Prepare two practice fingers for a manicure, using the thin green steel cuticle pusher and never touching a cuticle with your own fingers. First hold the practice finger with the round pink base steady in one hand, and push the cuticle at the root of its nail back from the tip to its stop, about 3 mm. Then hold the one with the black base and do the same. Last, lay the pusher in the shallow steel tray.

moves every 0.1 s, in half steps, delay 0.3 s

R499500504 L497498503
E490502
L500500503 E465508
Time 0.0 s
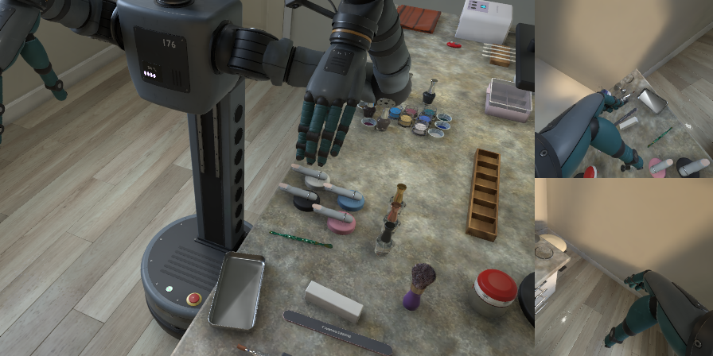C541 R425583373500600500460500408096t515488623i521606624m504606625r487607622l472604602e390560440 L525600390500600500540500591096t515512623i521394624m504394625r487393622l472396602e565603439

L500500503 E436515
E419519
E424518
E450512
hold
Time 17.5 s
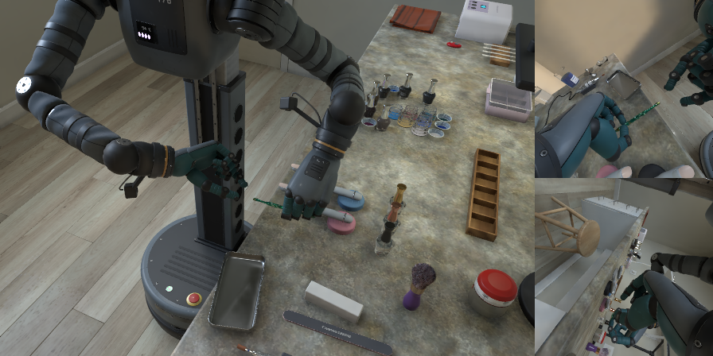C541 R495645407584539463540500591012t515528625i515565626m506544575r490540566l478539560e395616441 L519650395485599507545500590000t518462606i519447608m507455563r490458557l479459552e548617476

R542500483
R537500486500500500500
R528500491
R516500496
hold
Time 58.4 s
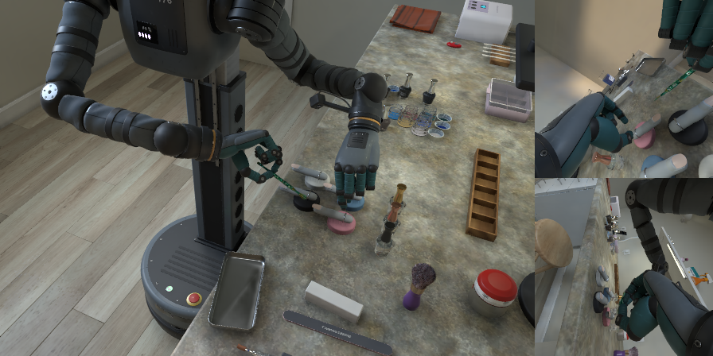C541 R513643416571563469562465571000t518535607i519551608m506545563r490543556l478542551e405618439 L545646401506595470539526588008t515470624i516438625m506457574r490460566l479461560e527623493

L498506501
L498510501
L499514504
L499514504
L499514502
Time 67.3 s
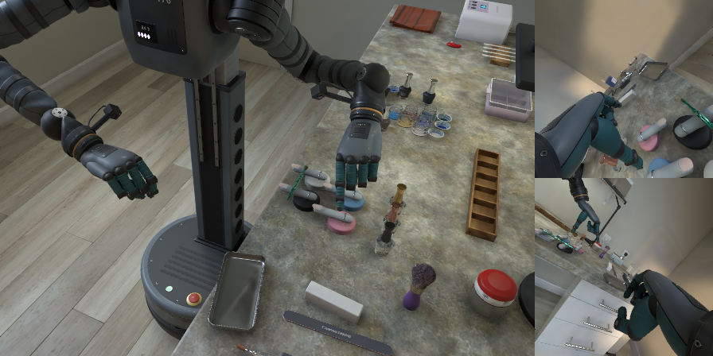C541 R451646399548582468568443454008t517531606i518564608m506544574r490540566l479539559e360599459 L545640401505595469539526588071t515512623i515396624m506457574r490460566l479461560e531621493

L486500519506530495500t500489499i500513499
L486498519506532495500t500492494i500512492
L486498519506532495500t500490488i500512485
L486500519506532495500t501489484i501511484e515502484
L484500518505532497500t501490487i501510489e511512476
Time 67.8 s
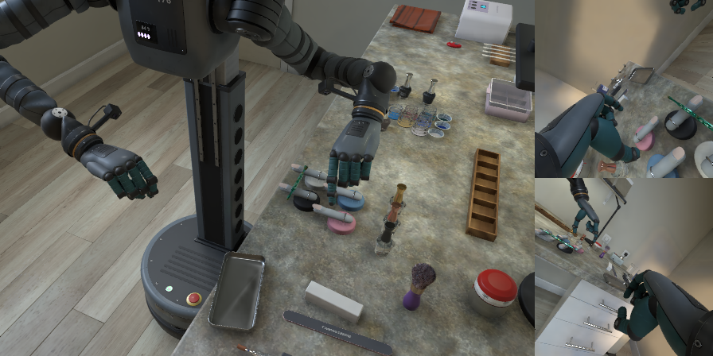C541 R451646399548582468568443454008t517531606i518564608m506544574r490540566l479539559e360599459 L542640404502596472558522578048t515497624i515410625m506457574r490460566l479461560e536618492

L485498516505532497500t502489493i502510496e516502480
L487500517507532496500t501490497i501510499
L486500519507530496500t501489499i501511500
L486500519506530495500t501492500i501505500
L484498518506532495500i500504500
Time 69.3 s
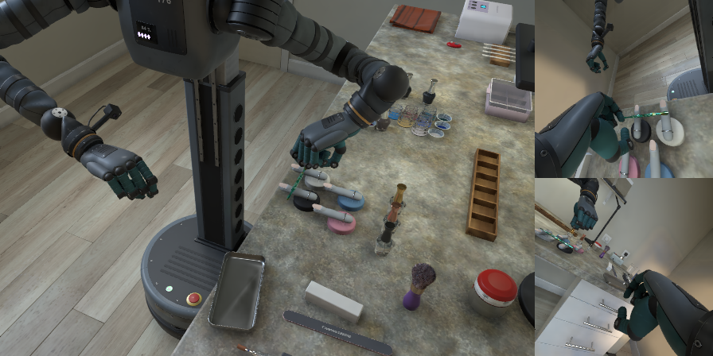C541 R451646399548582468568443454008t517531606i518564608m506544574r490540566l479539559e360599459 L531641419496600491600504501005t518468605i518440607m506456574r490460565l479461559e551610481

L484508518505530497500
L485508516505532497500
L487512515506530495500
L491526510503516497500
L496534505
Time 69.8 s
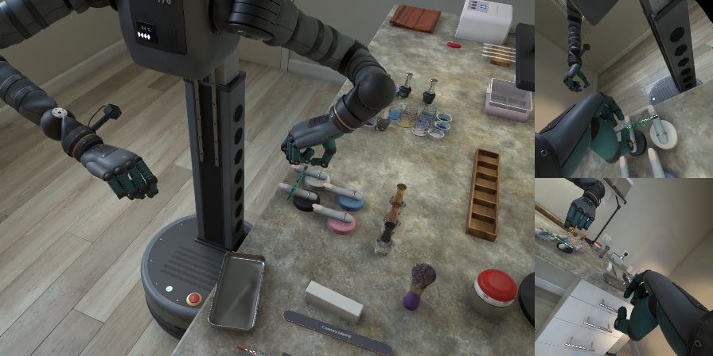C541 R451646399548582468568443454008t517531606i518564608m506544574r490540566l479539559e360599459 L526643423499600498596501471008t517469606i518437608m506457574r490460566l478461560e554608476

L499522504500500500500
hold
hold
hold
L499508502
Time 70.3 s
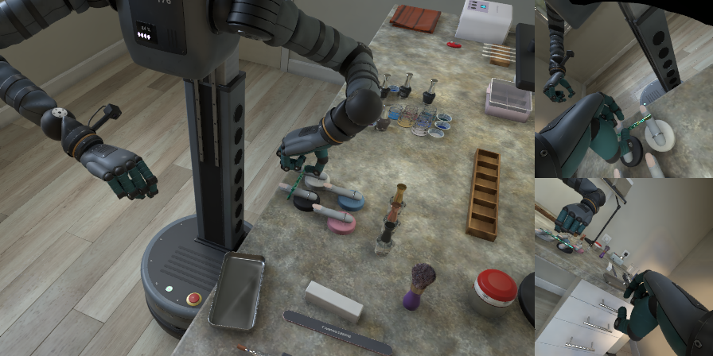C541 R451646399547582468568443454008t517531606i518564608m506544574r490540566l479539559e360599459 L525649425500600500592500461008t517469606i518437608m506457574r490460566l478461560e554609475

L499518502
L499522502499500502500
L501524504
L501520504
L499514502
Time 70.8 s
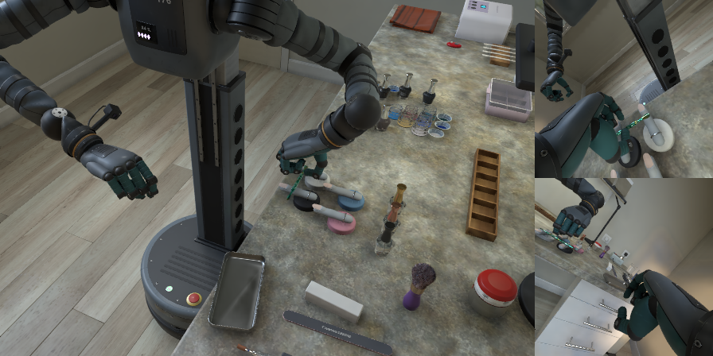C541 R451646399548582468568443454008t517531606i518564608m506544574r490540566l479539559e360599459 L525653425500600500592500461008t517469606i518437608m506457574r490460566l478461560e554609476

L498508501
L499502502
hold
hold
Lt500498500i500503500
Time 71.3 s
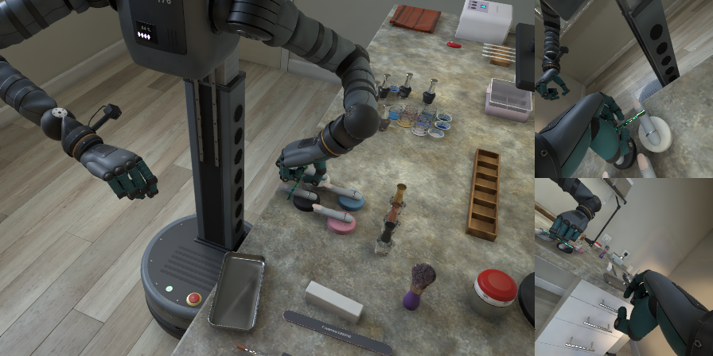C541 R451646398548582468568443454008t517531606i518564608m506544574r490540566l479539559e360599459 L525656425499600500592500461008t517469606i518437608m506457574r490460566l478461560e553610476

Lt500495500i501505500
hold
Li501505500
Li500505500
Lt500499500i500505500
Lt500499500i500505500
Lt500497500i500500499
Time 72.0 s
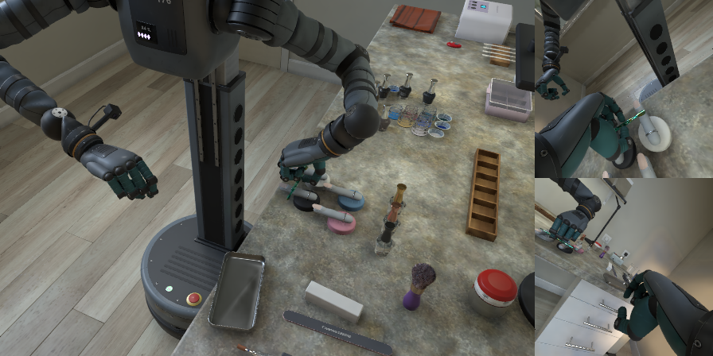C541 R451646399548582468568443454008t517531606i518564608m506544574r490540566l479539559e360599459 L525656425500600500592500461000t517464606i519442608m506457574r490460566l478461560e553610476

Lt500500499i500502498
Lt501497498i501504497m500500497r500500497l501500498
Lt501495496i501507496
Li501506497m500500497r500500497l501500497
Lt500494497i501506497m500500497r500500497l501500497
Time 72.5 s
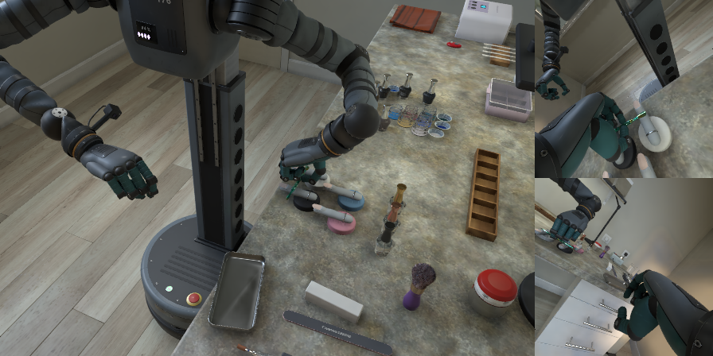C541 R451646399548582468568443454008t517531606i518564608m506544574r490540566l479539559e360599459 L525656425500600500592500461000t517464606i519445608m506457574r490460566l478461560e553610476

Lm500500497r500500497
Lm500500497r500500497l501500498
Lt501492497i502508496m500500497r500500497l500500498
L499492502t502486492i503514490m500500497l500500498
L499484502t503481488i504519486m500500497r500499498l500499498
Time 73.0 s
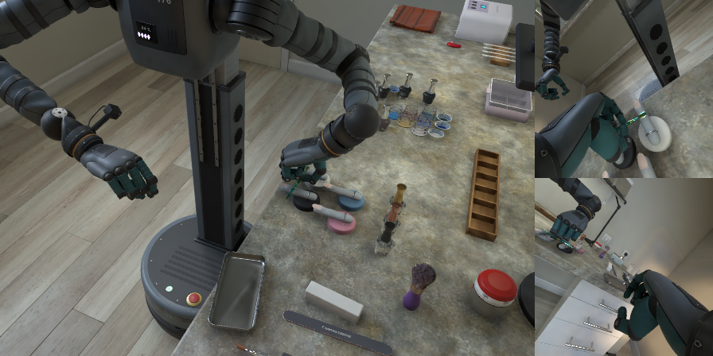C541 R451646399548582468568443454008t517531606i518564608m506544574r490540566l479539559e360599459 L525656425500600500592500461000t517463605i519446608m507457569r490460561l479461556e553610476

L499480502t503481487i503519485m500500497r500499498l500499498
L498480501t503479487i504520485m500499498
L497478495500492500500m500499498r499499498l500499499
L498474485500480500500l500499499
L499474477500474500500
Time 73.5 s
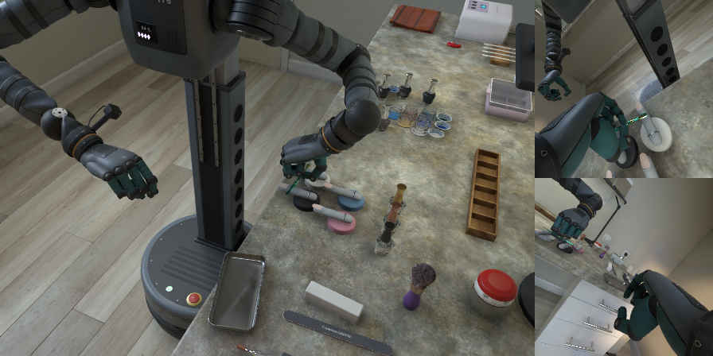C541 R451646399548582468568443454008t517531606i518564608m506544574r490540566l479539559e360599459 L525652425500600500592500461000t517463606i519447608m507456564r490460558l479460552e554609476

L498478472500470500500t504480486r500498499l500499499
L499486468500468500500
L499494466500468500500
L499498466498468499500
L499500466498468499500
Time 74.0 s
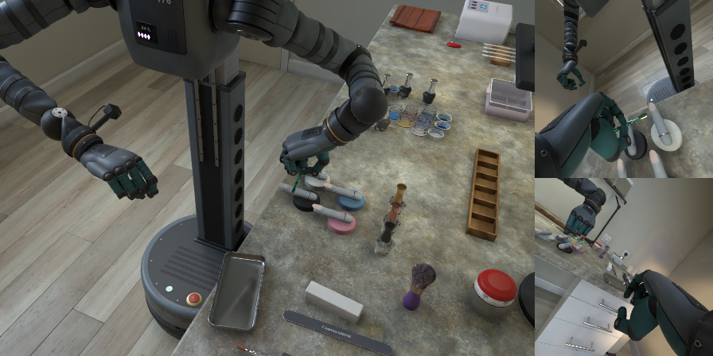C541 R451646399548582468568443454008t517531606i518564608m506544574r490540566l479539559e360599459 L525646418500600500599500485000t517462606i519447608m507455563r490458556l478458551e554610474

L499498466500468500500
L501498467500468500500
L499498466498468499500
L499498466498470499500
L499498475500476500500
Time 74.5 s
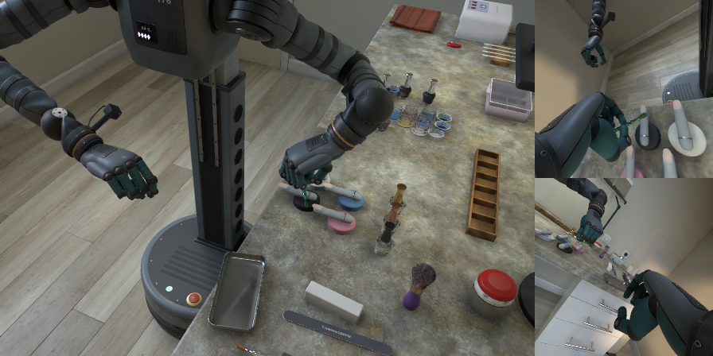C541 R451646399548582468568443454008t517531606i518564608m506544574r490540566l479539559e360599459 L525646409500600500599500513000t517462606i519447608m507455563r490457556l478458551e553613471

L499498483500482500500
L500498492
L500500500498498499500
hold
hold
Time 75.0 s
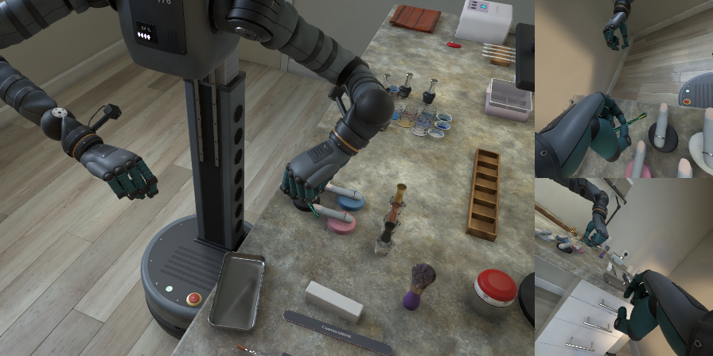C541 R451646398548582468568443454008t517531606i518564608m506544574r490540566l479539559e360599459 L525646401500600500593500536000t517462606i519447608m507455563r490457556l478458551e553614469

L498498491500490500500
L496496480500478500500
L495496474500470500500
L496496472500466500500
L495496469500466500500e502500492
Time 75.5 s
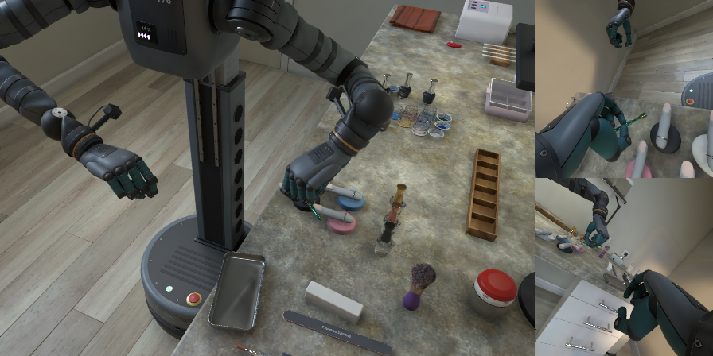C541 R451646399548582468568443454008t517531606i518564608m506544574r490540566l479539559e360599459 L525646400500600500591500541000t517462606i519447608m507455563r490457556l478458551e552615469

L495496469500466500500
L495496469498464499500
L495496469498464499500
L494496471500466500500
L491496472500466500500
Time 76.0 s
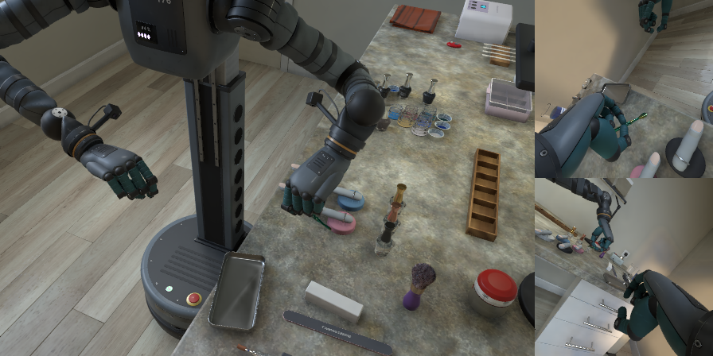C541 R451646398547582468568443454008t517531606i518564608m506544574r490540566l479539559e360599459 L524645391500600500573500568000t517462606i519447608m507455563r490457556l478458551e552616467

L490498478500464500500
L489498480500464500500
L488498484500466500500
L487500486498466499500
L485502487498464499500
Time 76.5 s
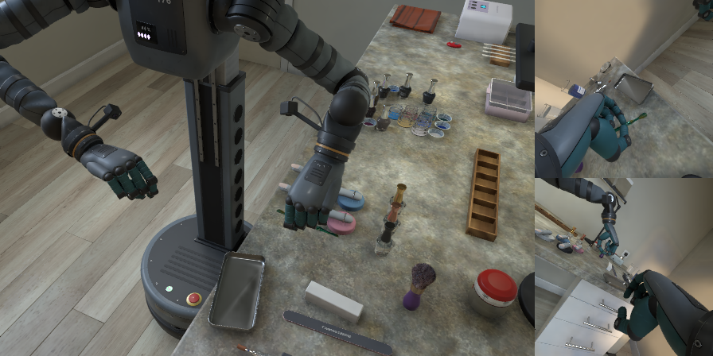C541 R451647398547582468568443454008t517531606i518564608m506544574r490540566l479539559e360599459 L522645383500600501546499589000t517462606i519447608m507455563r490457556l478458551e551618462

L482500490500464500500
L483500495500464500500
L482502497500466500500
L480504498500466500500
L482504499500464500500
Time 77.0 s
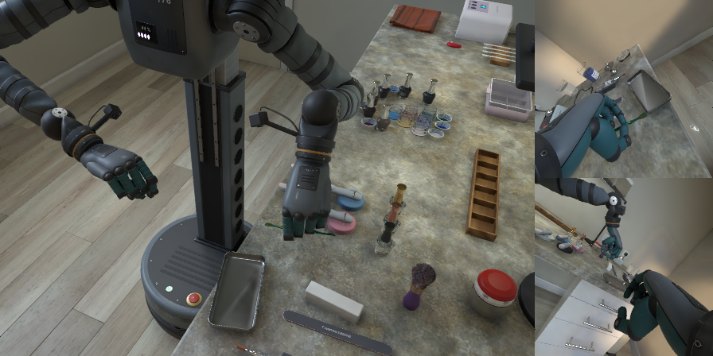C541 R451646398547582468568443454008t517531606i518564608m506544574r490540566l479539559e360599459 L517645378500600500510500600000t517462606i519447608m507455563r490457556l478458551e548623458

L481502501500464500500
L482504503500466500500
L484506506500466500500
L485506508500466500500
L486506511499466502500
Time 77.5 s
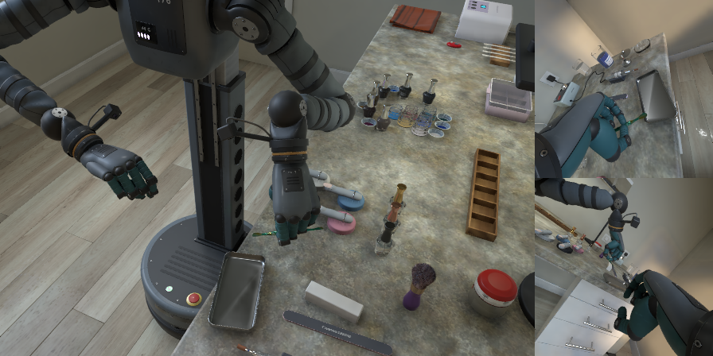C541 R451647398547582468568443454008t517531606i518564608m506544574r490540566l479539559e360599459 L512647378500600500476500597000t517462606i519447608m507455563r490457556l478458551e542628451

L488508513498464501500
L491508516498464501500
L491508516498466501500
L491510516497466503500
L494512519497466503500e424538517
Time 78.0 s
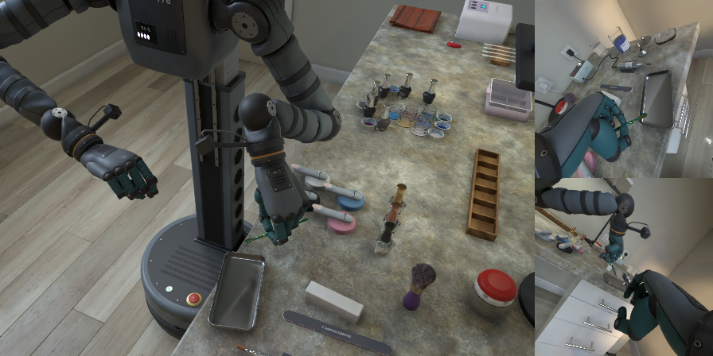C541 R451646398547582468568443454008t517531606i518564608m506544574r490540566l479539559e360599459 L509649380499600498445501583000t517462606i519447608m507455563r490457556l478458551e534633447

L494512521499466502500e391546530
L493512523499464502500e396532526
L494510521498464501500e417518521
L494510521498466501500e430510517
L494512521498466501500e439504515
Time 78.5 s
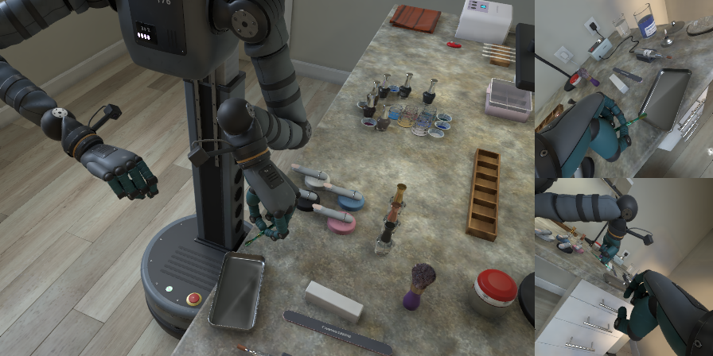C541 R451646399548582468568443454008t517531606i518564608m506544574r490540566l479539559e360599459 L507652384497600496422500563000t517462606i519447608m507455563r490457556l478458551e513642452

L494516521498468501500e451502517
L496522526498480499500e484500525
L498526529500492500500e516498530
L501518519e518496518
hold
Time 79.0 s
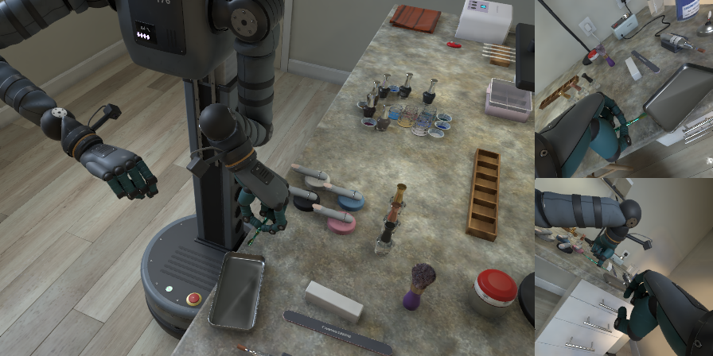C541 R451647399548582468568443454008t517531606i518564608m506544574r490540566l479539559e360599459 L505656390497600492407500536000t517462606i519447608m507455563r490457556l478458551e500643459

hold
hold
hold
hold
L502500501
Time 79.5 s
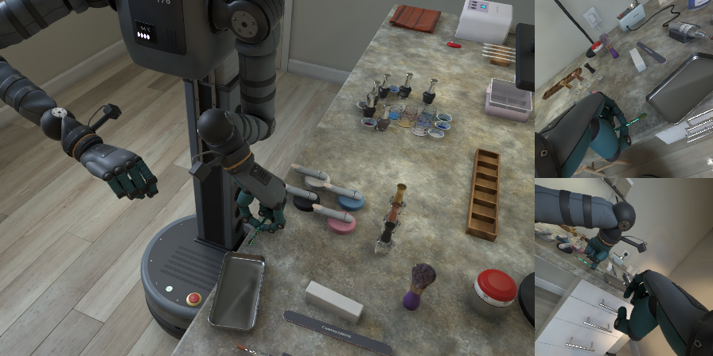C541 R451646399548582468568443454008t517531606i518564608m506544574r490540566l479539559e360599459 L505659393497600492406500534000t517462606i519447608m507455563r490457556l478458551e502643461

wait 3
L501502502
L501506502
L499510502
L499512502
L499510502
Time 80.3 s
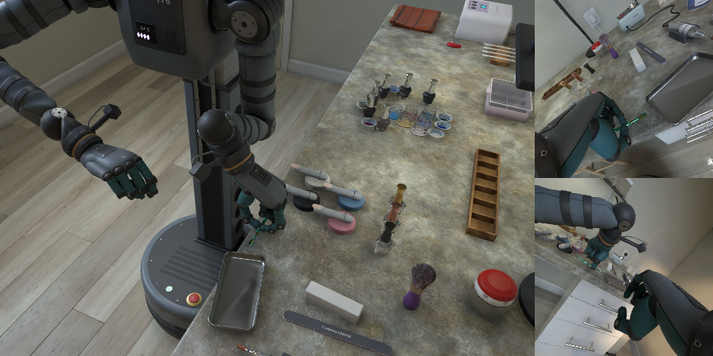C541 R451646399548582468568443454008t517531606i518564608m506544574r490540566l479539559e360599459 L506660393497600492406500534000t517462606i519447608m507455563r490457556l478458551e503643462

L502506501
L502506501
L499504502
L499504502
L499504502
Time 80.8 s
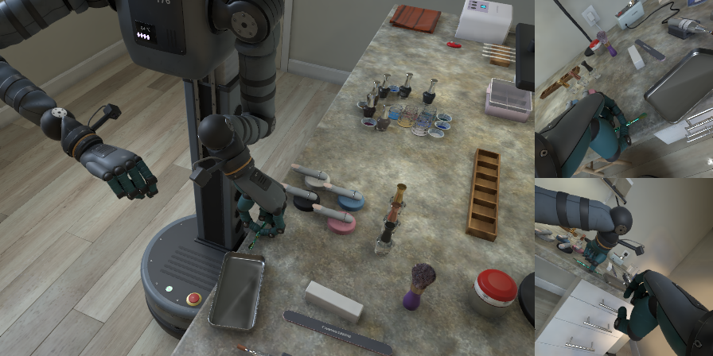C541 R451646399548582468568443454008t517531606i518564608m506544574r490540566l479539559e360599459 L506662393497600492406500534000t517462606i519447608m507455563r490457556l478458551e503643463

L501504502
L501506502
L499500502
hold
hold
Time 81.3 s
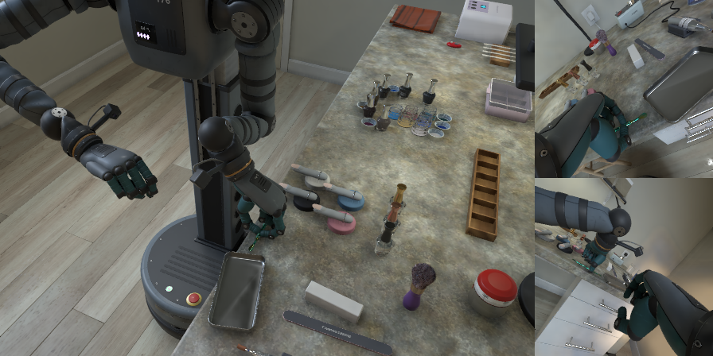C541 R451646399548582468568443454008t517531606i518564608m506544574r490540566l479539559e360599459 L506663393498600492406501534000t517462606i519447608m507455563r490457556l478458551e503643464

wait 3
Ri500499499 Lt503485491i503515490
Rt501502499i501496498m500500499 Lt501495498i501505498
Rt500501500i500498500m500500501 Lt500501500i500499500
Rt500503499i500497499m500500499 Lt500502500
Rt500506498i501495498m500500497r500500497l500500498 Lt500502500i500498500
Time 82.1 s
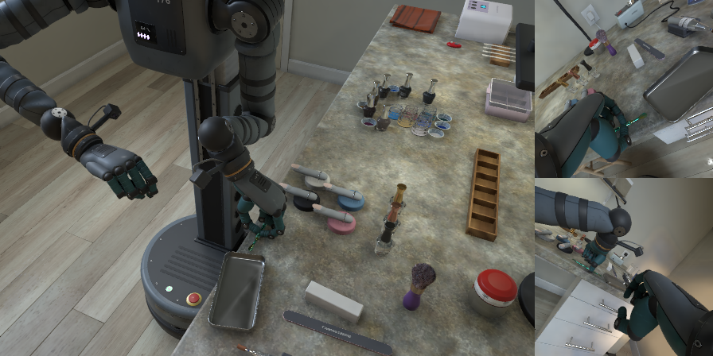C541 R451646399548582468568443454006t518531606i518562607m506544574r490540566l479539559e360599459 L505663393497600492406500534000t517463606i519447608m507455563r490457556l478458551e503643464

Rt500500501i500501500m500500501r500500501l500500501 Lt500503500i500498500
Rt500498501m500500501r500500501l500500501 Lt500506502i499491500m500501502r500501502l500501501
Rl500500501 Lt500506501i498491499m500501506r500501504l500502504
Lt500503500i498491500l501503504
Li499497500m500500506r500501506l501501505
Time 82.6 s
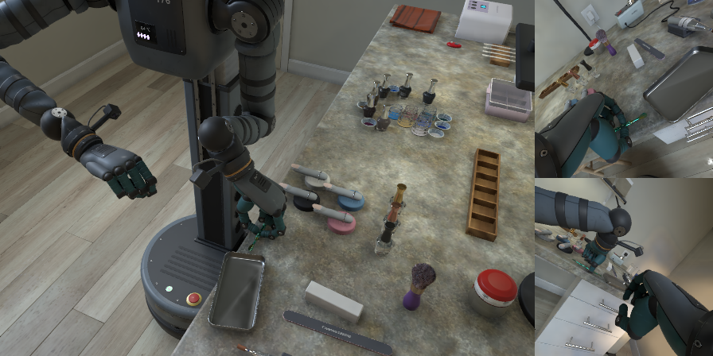C541 R451646399548582468568443454005t518533606i518562607m506543574r490540566l479539560e360599459 L505663393497600492406500534004t517467607i519441608m507456564r490458557l478459551e503643464

Li500501500m500500506
Lt500499500r500501506l500500505
L501498502t501496498i501504498r500501503l500500502
L501496502t501491497i501507497m500500498r500500499l500500499
L502494501t501489495i501509496m500500497r500500497l501500497
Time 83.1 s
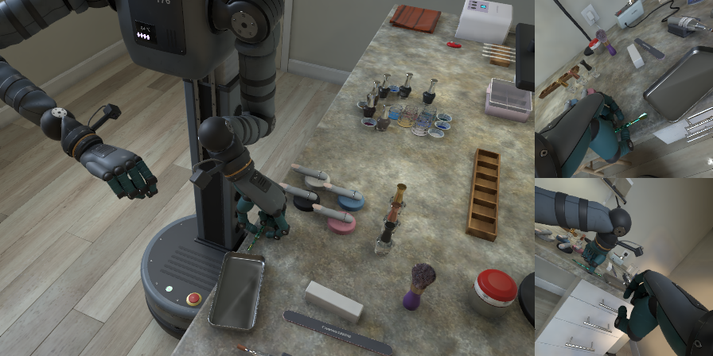C541 R451646399548582468568443454006t518532606i518562608m506543574r490540566l479539560e360599459 L505663393497600492406500534007t517469606i518437608m507457573r490459564l479460557e503643464

L500490500t501493497i501506498m500500497l501499497
L499488502t499506503i499495503m499500502r500500502l500500502
L499484502t499509504r500500502l500500502
L502474499
L503458488m500500502r500500502l500500501e468504466
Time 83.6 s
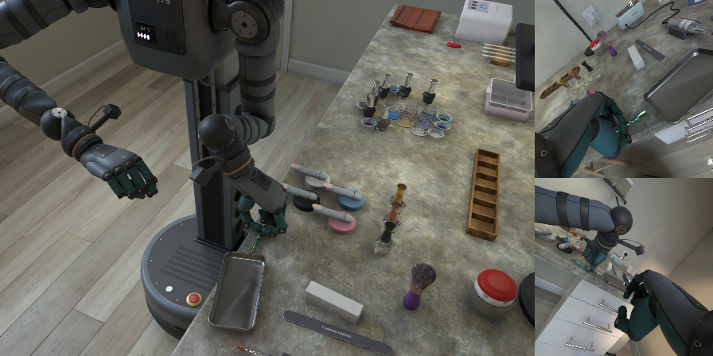C541 R451646399548582468568443454006t518532606i518562608m506543574r490540566l479539560e360599459 L505661393497600492406500534000t518460603i519444605m507457571r490460563l479460556e502643463

L506448479500502500500e444502456
L509456478501514498500r500500501e466500461
L510468480501528496500l501501501e503500470
L513476483503534497500e524500476
L515480484502534499500
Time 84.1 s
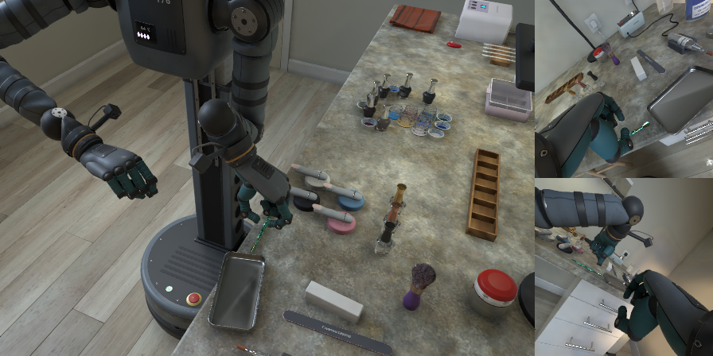C541 R451647398548582468568443454006t518532606i518562608m506543574r490540566l479539560e360599459 L507651389497600493408500538005t517468606i518438608m506457574r490460566l478460559e495643454

L513480483501534498500
L513480483501534498500
L513482483503534497500
L513482483503534497500
L513480485502534499500
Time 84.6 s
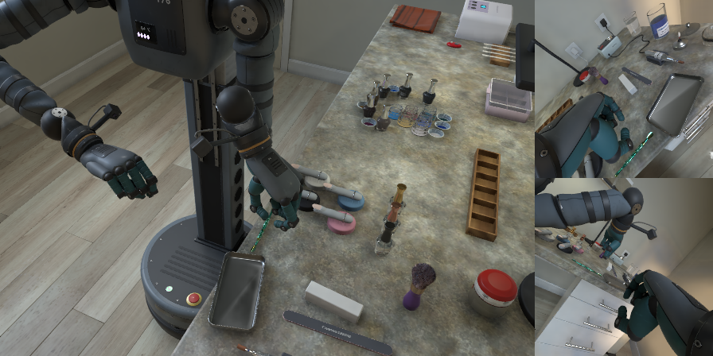C541 R451646399548582468568443454006t518532606i518562608m506543574r490540566l479539560e360599459 L511644383498600497427501569006t517468606i518438608m506457575r490460566l479461560e502643449

L516480488501534498500
L519482493501534498500e550490488
L518484497501532498500e557488492
L511490499501518498500e533492495
hold
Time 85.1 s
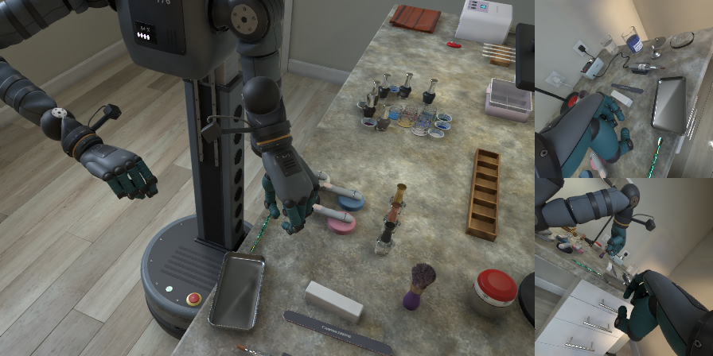C541 R451647399548582468568443454006t518532606i518562608m506543574r490540566l479539560e360599459 L515640379499600499451500587006t517468606i518438608m506457575r490460566l479461560e512642444

hold
L499500502500500500500
hold
hold
hold
hold
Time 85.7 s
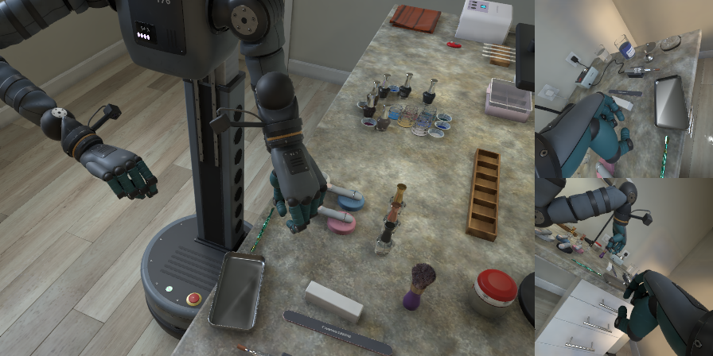C541 R451646398548582468568443454006t518532606i518562608m506543574r490540566l479539560e360599459 L516638379500600500459500591006t517468606i518438608m506457575r490460566l479461560e516641443

hold
Re501508504
Re501508504
Re501508504
R501498502e501508504
R521490500501500502500e512518495 L510494503500512500500
R549480498504500507500 L522486504500528500500
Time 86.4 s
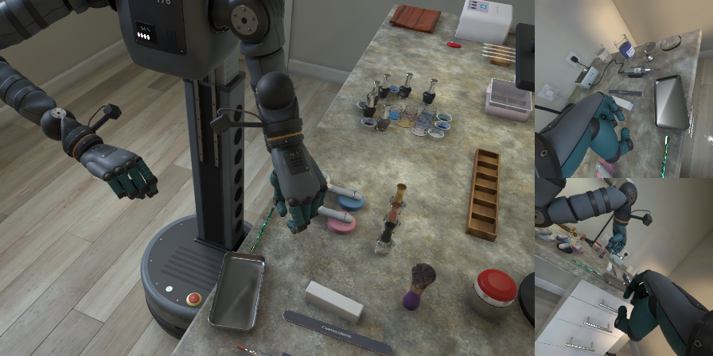C541 R451647399548582468568443454006t518532606i518562608m506543574r490540566l479539560e360599459 L516638379500600500458500591006t517468606i518438608m506457575r490460566l479461560e516641443

R584472500507498512500 L531484507500534500500
R609466505512494516500 L535484510500534500500e539488508
R603466503511496514500 L535484515500534500500e552482515
R591466496507502512500 L537484517500534500500e554480520
R588468497507502512500 L536484519500534500500e554476522
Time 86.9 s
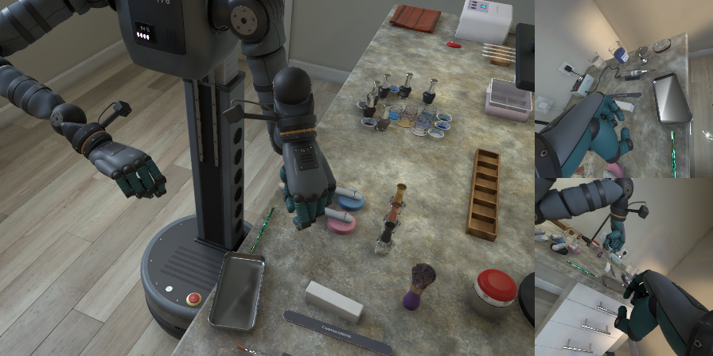C541 R466641398542586472572450452006t518532606i518562608m506543574r490540566l479539560e369606452 L522635380500600500481500598006t517468606i518438608m506457575r490460566l479461560e523639444

R586470498507500512500 L536482521500536500500e551474525
R584480500508496515500 L539480530496534499500e546474541
R580494503509492517500 L542480542490532497500e541474558
R577506508513488520500 L546480555487530494500e535470579
R572516511512484522500 L548478564486530492500e525466591
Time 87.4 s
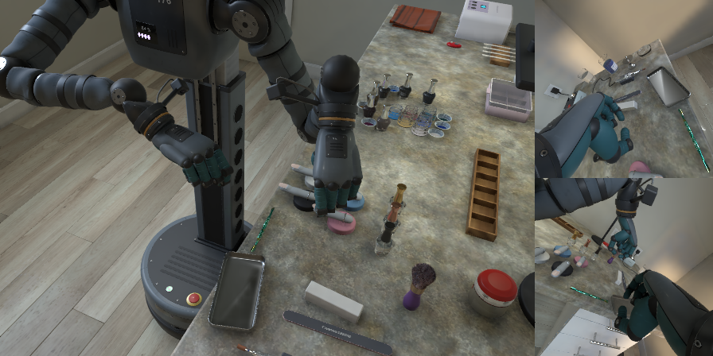C541 R488634396532592479577462449006t518532606i518562608m506543574r490540566l479539560e391604434 L532631384501600500511500599006t517468606i518438608m506457575r490460566l479461560e537632452

R559516511511486520500 L541482558488524492500e510474572
R543512509508490515500 L531486545491518495500e503484547
R522508504504494507500 L515492525495510496500e503490526
Le502494509
hold
